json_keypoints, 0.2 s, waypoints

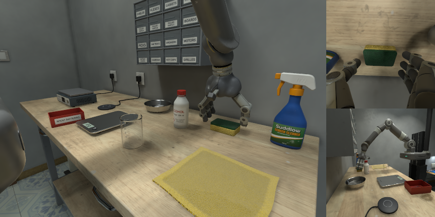R 737 -78 937, 33 0 -94, 0 100 0, 111, tips 0 -68 176, 30 67 178, 0 66 178, -30 66 178. Camera 151 -307 1147, 70 65 -29, 68 -73 -1
{"arm": {"points": [698.0, -77.6, 1050.3, 737.2, -143.0, 936.9, 737.5, -12.0, 937.1], "thumb": [0.0, -67.9, 176.0], "index": [30.3, 66.7, 178.3], "middle": [0.0, 66.3, 178.2], "ring": [-30.3, 65.6, 177.9]}}

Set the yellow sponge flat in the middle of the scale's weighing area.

{"arm": {"points": [698.3, -76.9, 1032.3, 737.2, -141.4, 918.7, 737.1, -12.0, 918.9], "thumb": [0.0, -67.6, 176.0], "index": [30.3, 65.8, 178.3], "middle": [0.0, 65.3, 178.3], "ring": [-30.3, 64.7, 177.9]}}
